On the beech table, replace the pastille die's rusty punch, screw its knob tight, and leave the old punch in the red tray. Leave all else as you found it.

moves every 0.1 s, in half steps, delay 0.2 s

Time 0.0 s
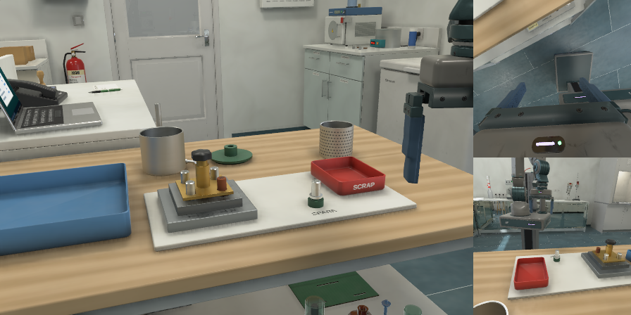C519 R561546356499600501600501493110e608429310

hold
B501500504
B505500513
B509500527
B513501541
R498500499 B517501553
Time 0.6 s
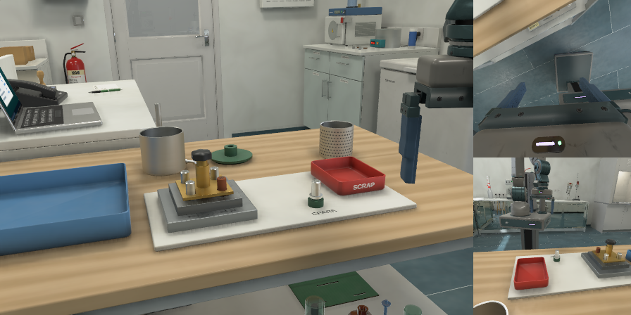C519 R559546356499600501600501495110e608429311

B521501562
B523501568
B524502573
B525502576
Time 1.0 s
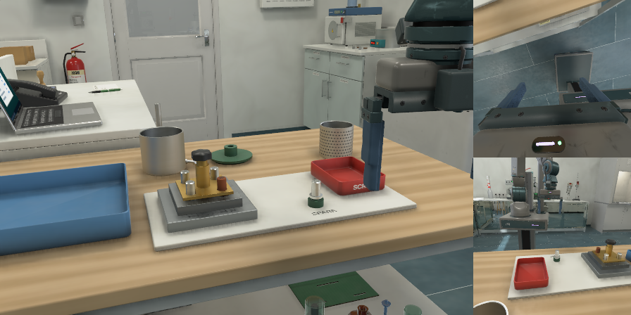C519 R547546354499600500599501512110e603429317

B525502575
R500500500 B524502571
B523502566
B520501559
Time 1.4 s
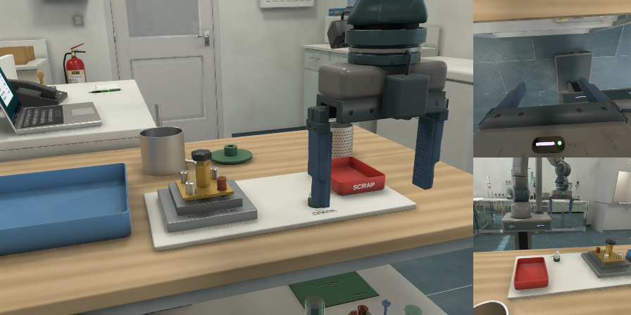C519 R531546347499600500594501534110e594429323

B517501549
B513501538
B509500526
R502500501 B504500512
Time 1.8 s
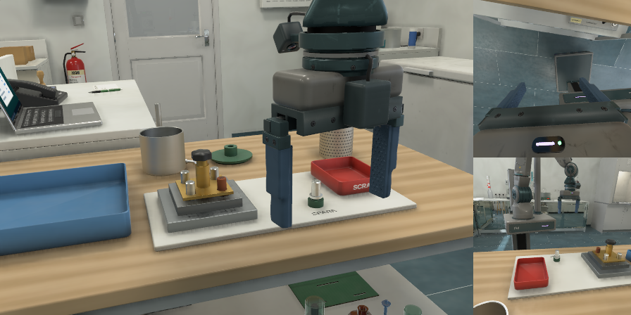C519 R520546340499600500587500550110e586429328

R501500503
hold
hold
R495498513500510500460
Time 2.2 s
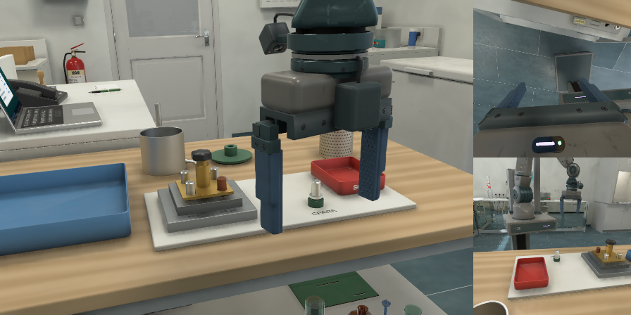C519 R518546339499600500585501552110e584429329

R491496527500522500460
R484494545500536500460
R477494562501550498486
R471492579499564497500
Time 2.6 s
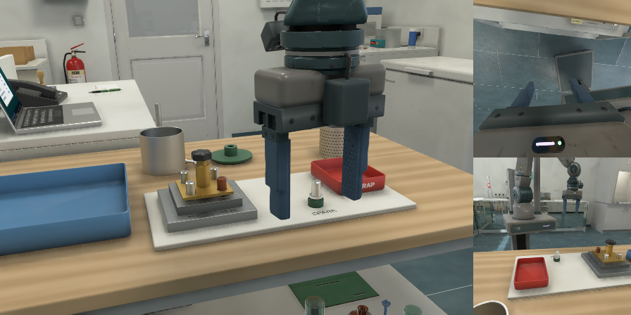C519 R517546343499600500591501542064e583429330

R465492592500574500500
R462490605502584501500
R458490615502592501500
R456494620502596501500
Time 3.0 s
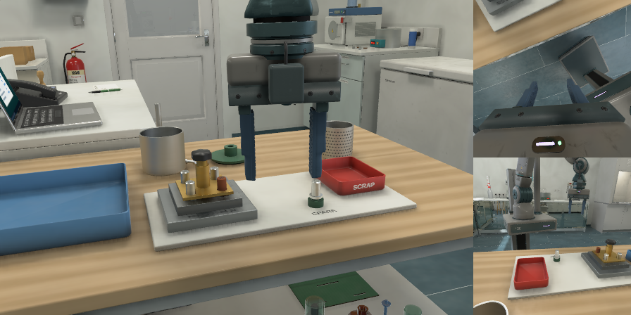C519 R510544361500600500600500493059e577432337

R455496622502598501500
R455498622502600501500
R455502622502598501500
R459508613502590501500
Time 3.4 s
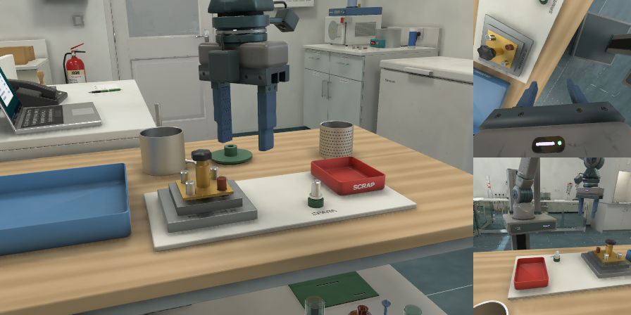C519 R500542387500600500569500428059e567438348

R462510599500580500500
R468512580502566501500
R476516566502554501500
R483514547502542501500e478534528
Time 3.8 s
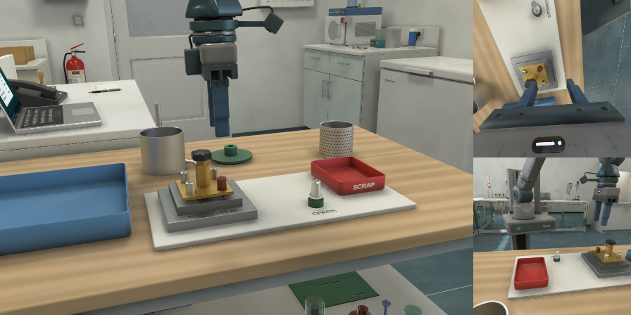C519 R491544410500600499511499401059e554449359

R488512536502530501500
R493510523500520500500
R495508513500512500500
R495504507502508501500
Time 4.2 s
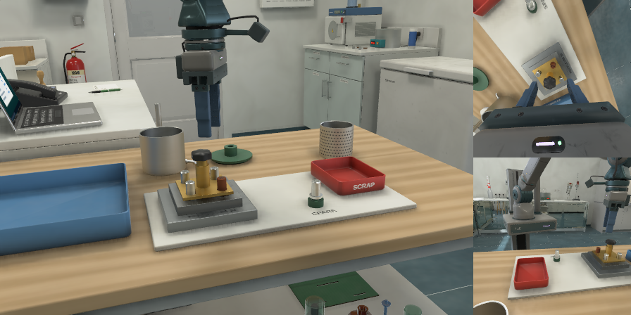C519 R487547420500600500481500402059e548457364

R497502503
R499500502
hold
hold
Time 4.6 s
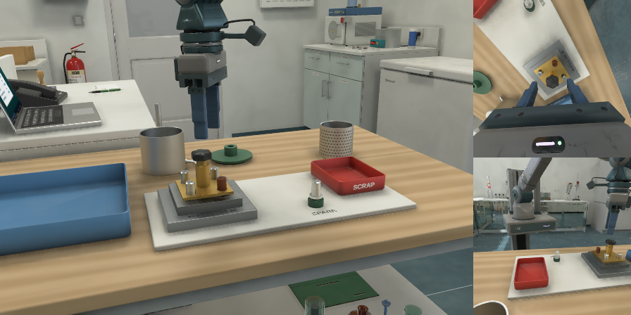C519 R486548421500600500477500403059e547459365

hold
R493510501
R488522504500502500500
R486536503
R488542504500502500500
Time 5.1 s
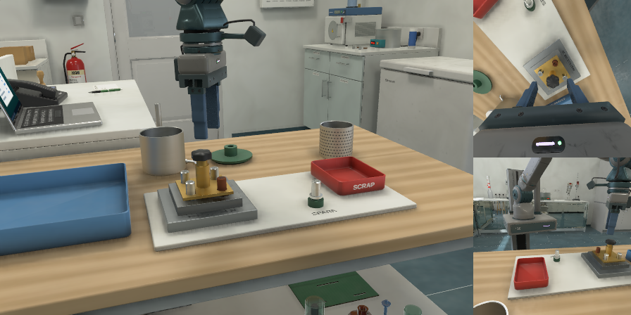C519 R486548422500600500477500403059e546459366

R492540503
R497532501
R501524498
R500514500
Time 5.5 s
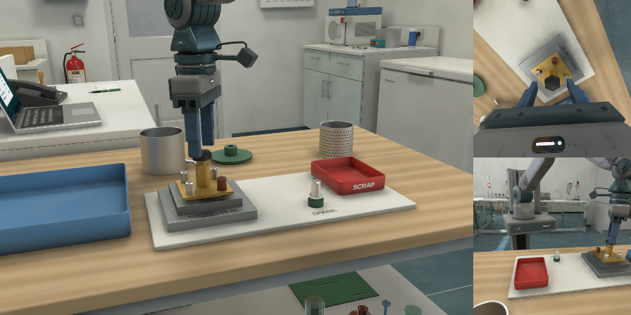C519 R483557422500600500475500403059e543464368

R500508500
R502504501
hold
hold
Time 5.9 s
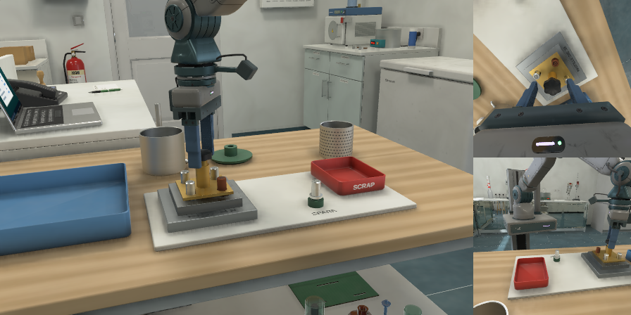C519 R483561422500600500475500403059e542465368

R500500500500500500460
R500500500500500500460
R500500500500500500460
R499500502500500500490
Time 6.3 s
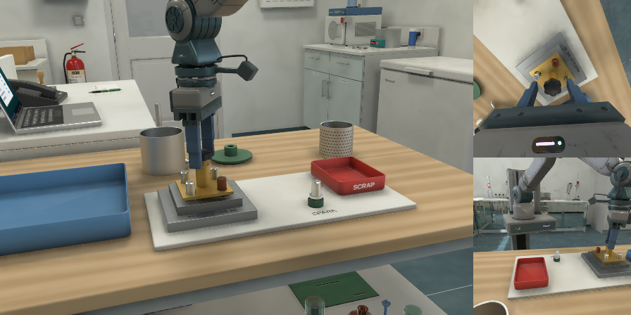C519 R483561422500600500475500403044e542465368

R500500500500494500490
R500500500500466500490
R500500500500432500500
R500500500500408500500
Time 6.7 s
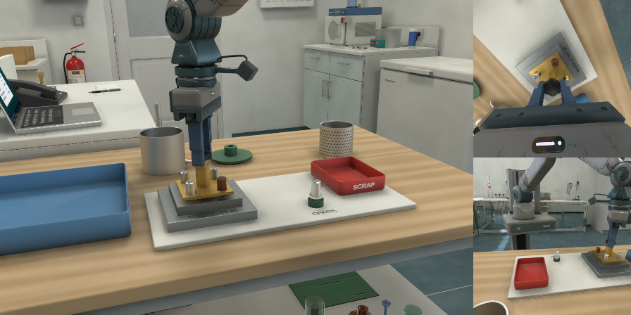C519 R483561422500600500477500403030e542466368

R500500500499396502500
R500500500497390501500
R500500500497390501500e525504529
R500500500497390501500
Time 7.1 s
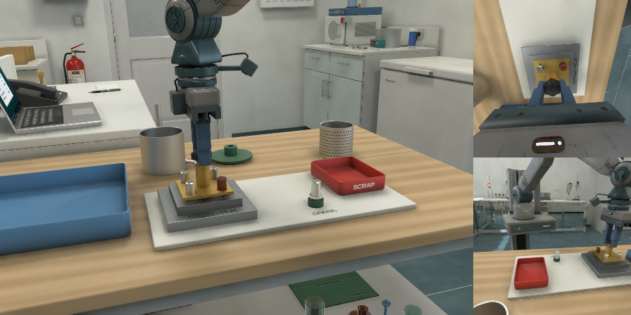C519 R483561422500600500539501408030e545465372

R500500500497390501500
R501500498498390499500
R501500498498388499500
R501500498498388499500e523512529
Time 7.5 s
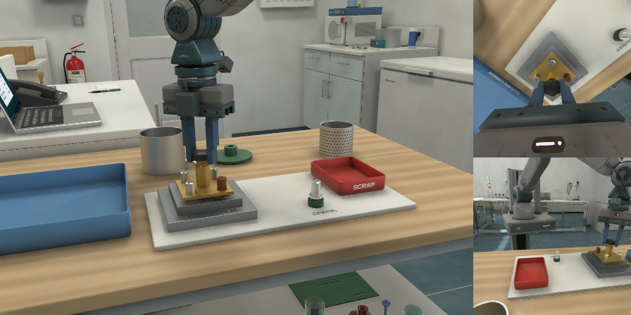C519 R483561423499600501595501467030e549466377

R501500498498390499500
R501498498498390499500
R501498498498390499500
R501498498498390499500
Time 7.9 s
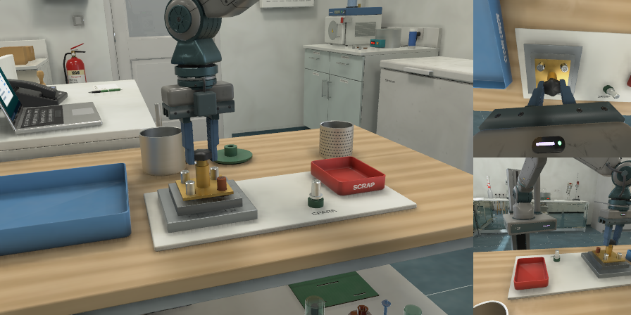C519 R483561423499600501587500549030e554468383

R501498498498390499500
R501498498499388497500
R501498498499388497500e518522525
R501498498498390499500
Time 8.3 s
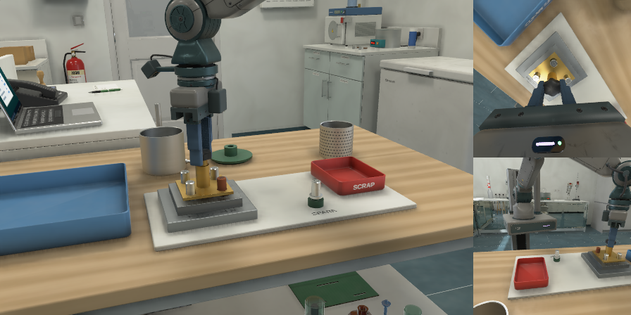C519 R483561422499600500523500597030e558471387

R500498500498390499500
R500498500500390500500
R500498500500390500500
R500498500500390500500
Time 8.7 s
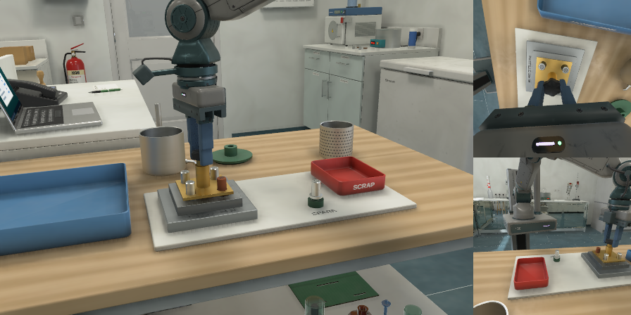C519 R483561422499600500442500582030e561475392

R500498500500390500500e513524520
R500498500500400500500
R500498500500416500500
R499498502500452500500
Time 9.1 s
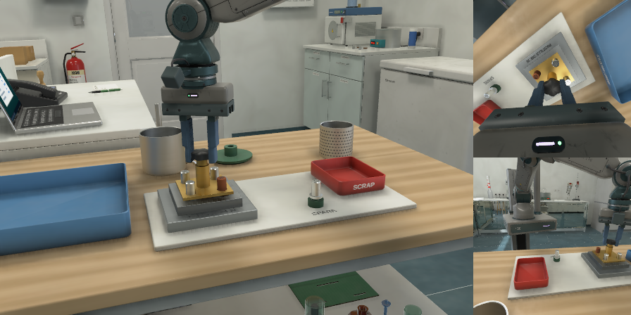C519 R483561422500600500401500513030e564479396

R497498501500484500500
hold
hold
R500500500500500500500
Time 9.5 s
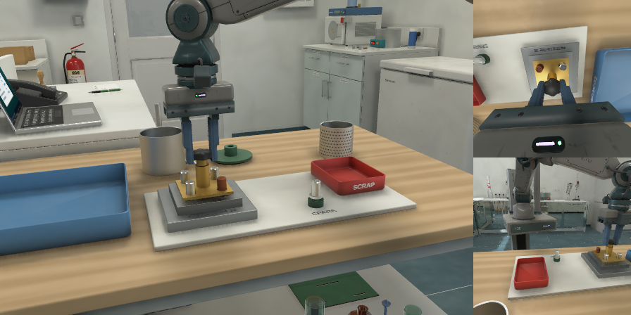C519 R483561422500600500404500473030e565481398

hold
hold
hold
R500500500500500500514
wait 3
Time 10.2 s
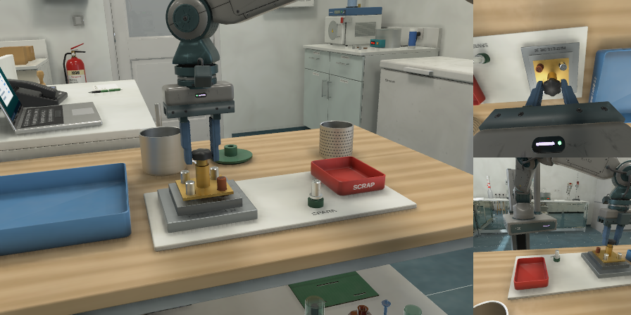C519 R483561422500600500404500472044e565481398

R500500500500504500500
R500500500500530500500
R498498499500562500500
R500498500500588500500
R499500502500604500500
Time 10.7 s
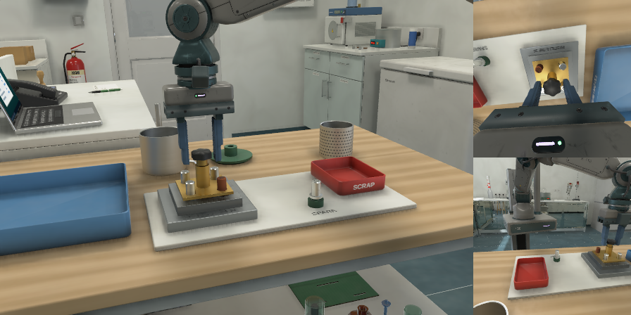C519 R483561422500600500402500482044e565481397

R500500500500610500500e487484484
R500500500501610498500
R502498501501610498500
R500498500500610500500
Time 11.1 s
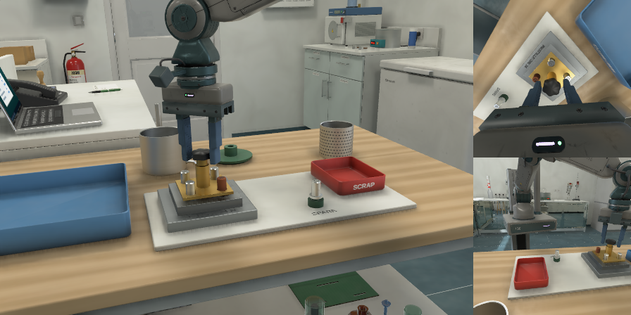C519 R483561422499600500415499553044e562477394

R500500500500610500500
R502500501500610500500e487486484
R500500500500610500500
R503500499500612500500
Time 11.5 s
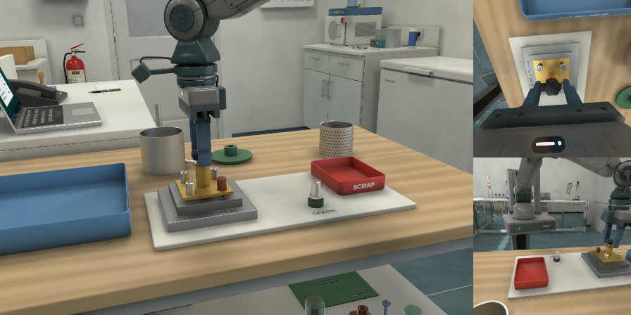C519 R483561422500600500482500598044e559473389

R500500500500612500500
R500498500500610500500
R502500501500610500500
R500500500501610498500e484492481
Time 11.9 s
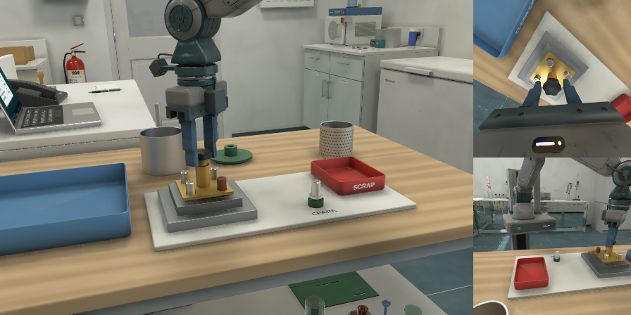C519 R483560422499600500561500579044e555469384

R501500498501610498500
R500500500500610500500
R500500500500610500500
R500500500500610500500
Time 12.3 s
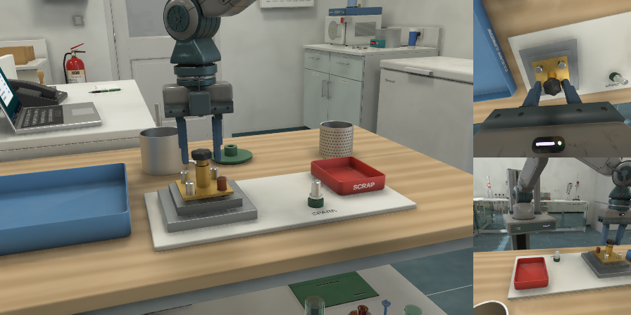C519 R483561422500600500600500508044e551467380

R502500501500610500500
R502498501500610500500
R500500500501610498500e484498481
R500500500501610498500
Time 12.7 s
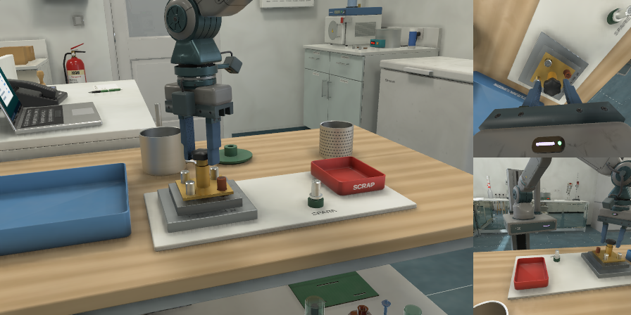C519 R483561422499600500572500431044e547466374

R502500501503602499500
R500500500502588501500
R500500500500556500500
hold
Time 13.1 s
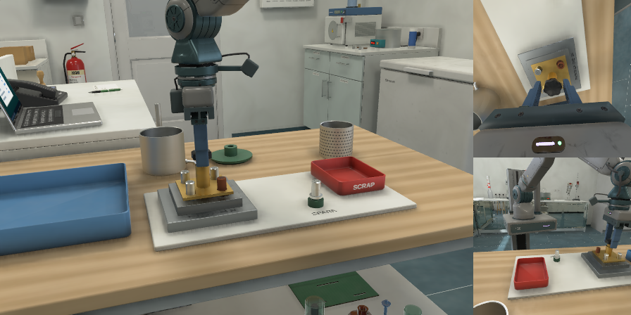C519 R483560423500600500500500400044e543465370

R500500500500504500500
R501500498500500500460
R500500500500498500460
R500500500500498500468
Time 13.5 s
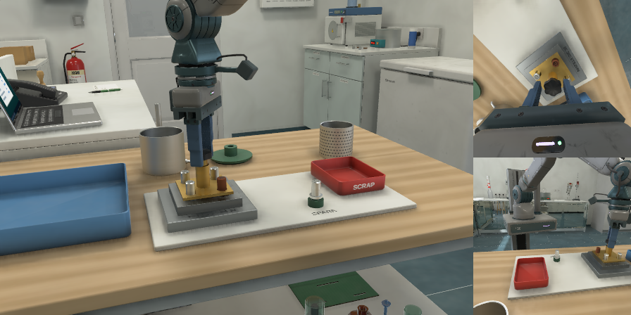C519 R483561422500600500475500403044e542465368

hold
R502500501500498500500
R502500501500472500500
R500500500500438500500
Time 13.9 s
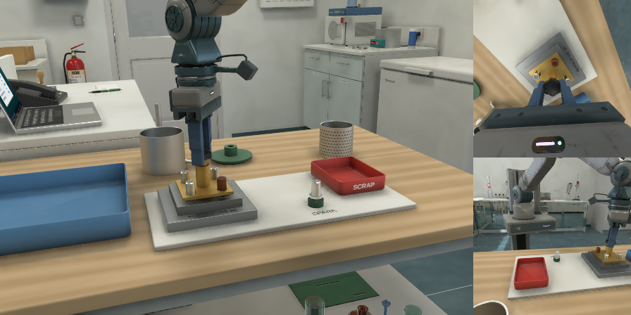C519 R483560422500600500475500403030e542465368

R500500500500412500500
R500500500500398500500
R500500500499390502500e526502528
R500500500499388502500
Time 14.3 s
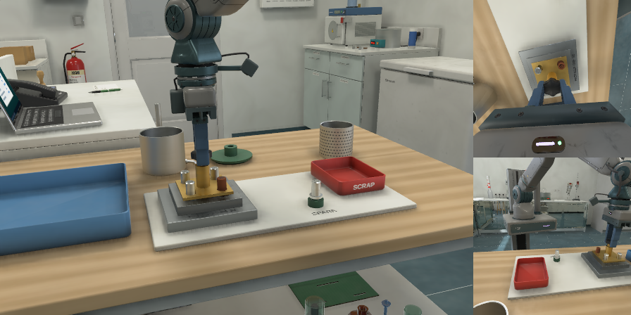C519 R483560422500600500526500403030e544465370

R500500500497390501500
R500500500497390501500
R500500500497390501500
R500500500498390499500
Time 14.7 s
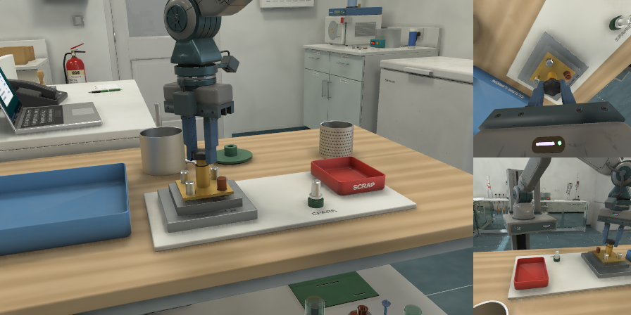C519 R483560422500600500589501454030e548466376

R500500500498390499500e523512529
R500500500498390499500
R500500500498388499500
R501498498498388499500
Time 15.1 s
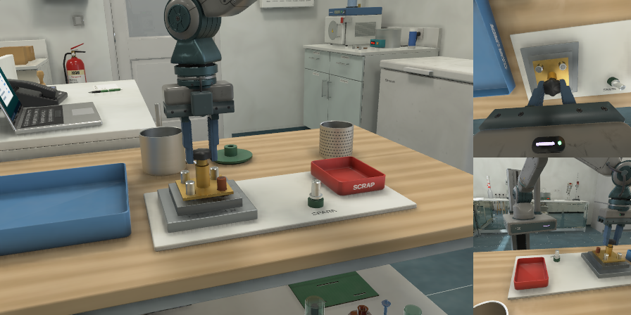C519 R483560423499600501594500535030e553467381

R501498498498390499500
R500498500498390499500
R500498500498390499500
R500498500498390499500e518520525
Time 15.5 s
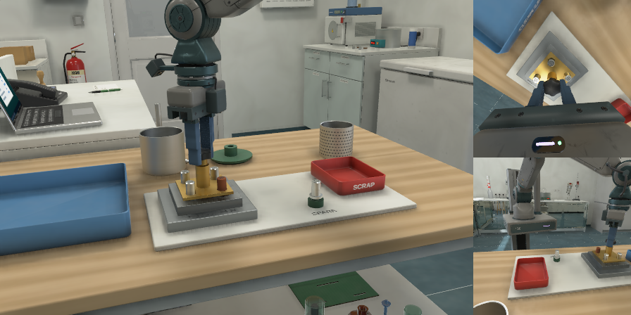C519 R483560422499600500536500593030e556470386

R500498500498390499500
R500498500498390499500
R500498500500388500500
R500498500500388500500
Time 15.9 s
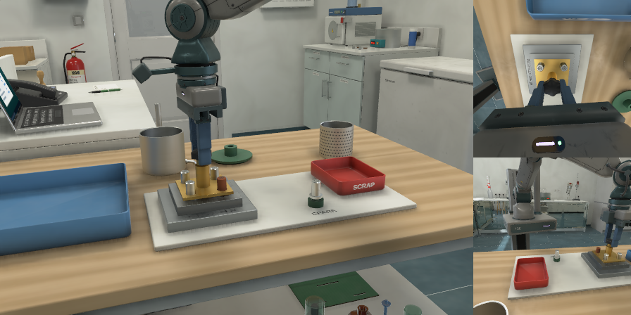C519 R483560422499600500455500589030e560473390

R500498500500390500500e514524523
R500498500500390500500
R498498499500398500500
R498498499500412500500
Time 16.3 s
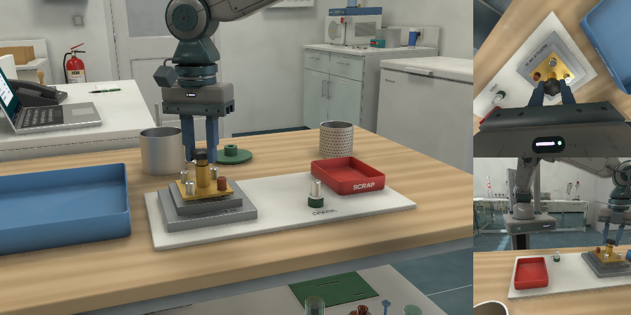C519 R483560422500600500404499526030e563477395

R498498499500444500500
R498498499500478500500
hold
hold
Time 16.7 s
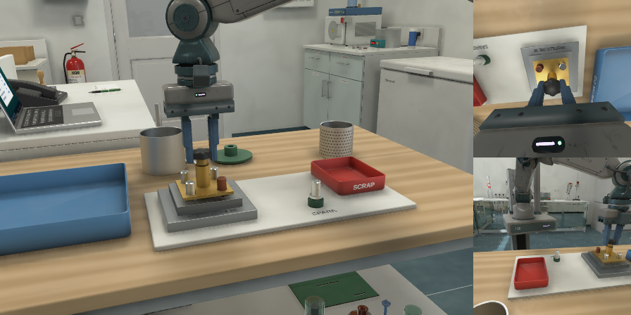C519 R483560422500600500404500473030e565481398

R497498501500502500514
hold
hold
R501500498
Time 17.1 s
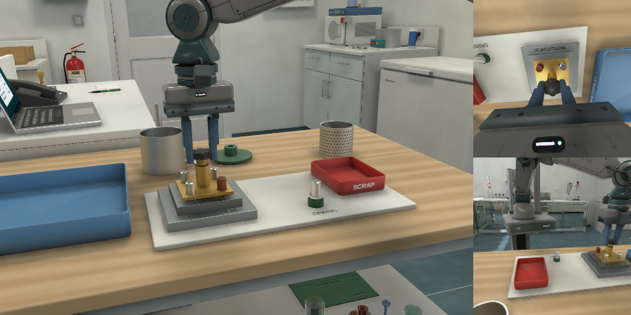C519 R483560423499600500404499473043e565481398

R503500499500514500500
R502500501500546500500
R500500500500576500500e492490493
R500500500500596500500
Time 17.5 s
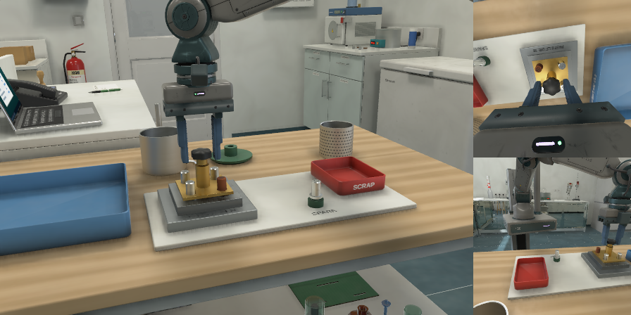C519 R483560423499600500402499482044e565480397

R501500498500606500500
R501500498500610500500
R500500500500610500500
R500500500498610499500e485486483
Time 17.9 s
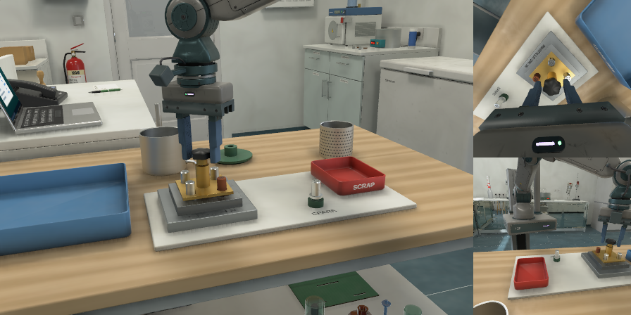C519 R483560422499600500415499552044e563477394

R500500500500612500500
R502500501501612498500
R502500501500610500500
R500500500500610500500e488488482
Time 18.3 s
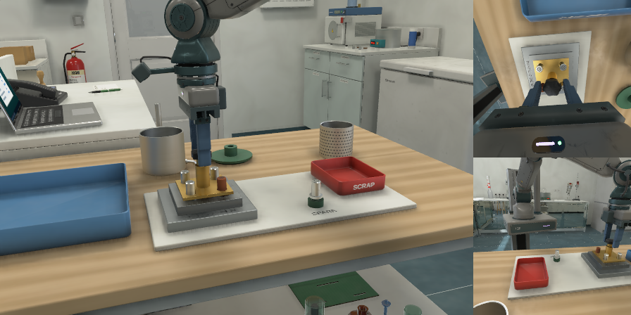C519 R483560422500600500482500598044e560473390

R500500500500610500500
R500498500500610500500
R501498498500610500500
R502500501500610500500
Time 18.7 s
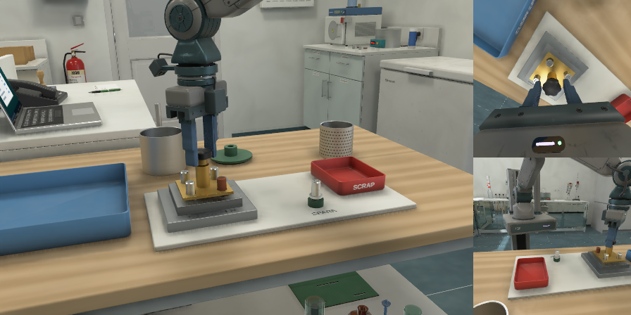C519 R483560423499600500561500579044e556470386

R501500503500610500500
R500500500500610500500e483494483
R501500498501610498500
R500500500500610500500
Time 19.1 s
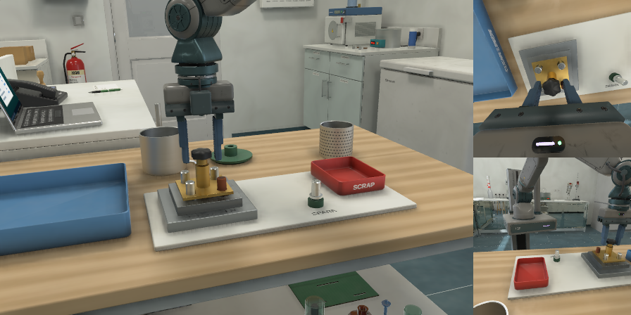C519 R483560423499600500600501508044e552467380

R500500500500612500500
R502500501500612500500
R502500501501610498500
R500500500501610498500
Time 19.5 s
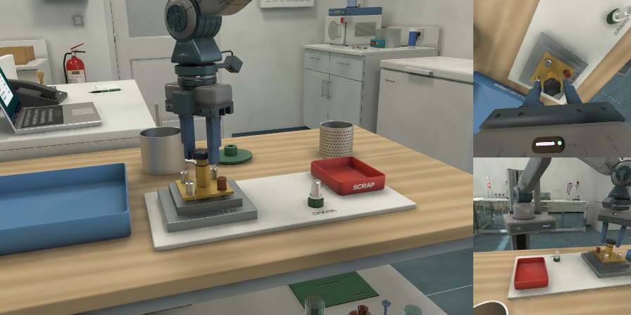C519 R483560422499600500572500431044e548466375

R500500500500606500500e485498483
R500500500502594501500
R502500501502572501500
R500500500500538500500
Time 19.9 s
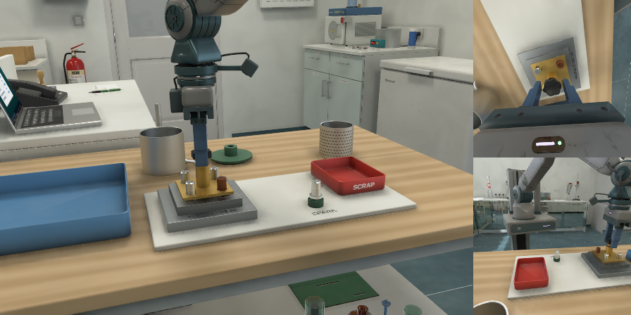C519 R483560423499600500500500400044e544465371

hold
hold
R501500498500500500460
R501500498500500500460
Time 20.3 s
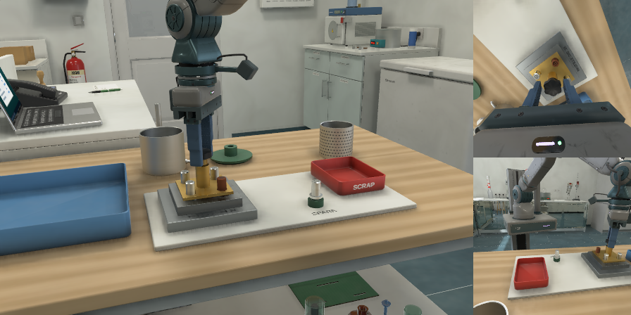C519 R483560423499600500475500403044e542465369

R500498500500500500460
R502498501500500500490
R502498501500486500490
R502498501500454500490
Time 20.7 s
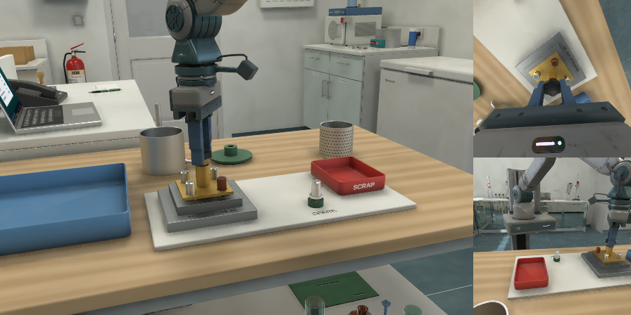C519 R483560422499600500475500403030e542465368

R500498500500424500500
R500498500500404500500
R500498500500392500500
R500498500500390500500e524504527
